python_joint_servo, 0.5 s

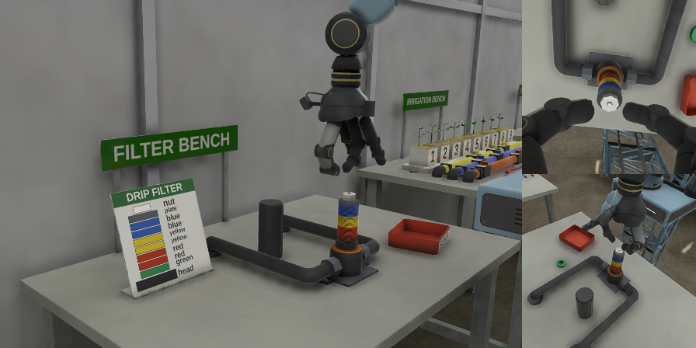R joints -37 12 -7 130 2 38 111, 460 236 220, 1 0 -100, 13 -99 0, 30, tips 0 -28 158, 30 123 158, 0 25 160, -30 124 158. Torso joints 510. Camera -202 1107 448, 70 -68 -21, -69 -72 1
arm.servo_j([-0.652, 0.201, -0.126, 2.269, 0.031, 0.665, 1.941])
arm.gripper.move(0.030)
arm.move_thumb(0.000, -0.028, 0.158)
arm.move_index(0.030, 0.123, 0.158)
arm.move_middle(0.000, 0.025, 0.160)
arm.move_ring(-0.030, 0.124, 0.158)
torso.move(0.510)

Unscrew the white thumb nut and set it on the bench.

arm.servo_j([-0.762, 0.186, -0.235, 2.315, 0.070, 0.640, 2.649])
arm.move_index(0.030, 0.125, 0.156)
arm.move_ring(-0.030, 0.125, 0.157)
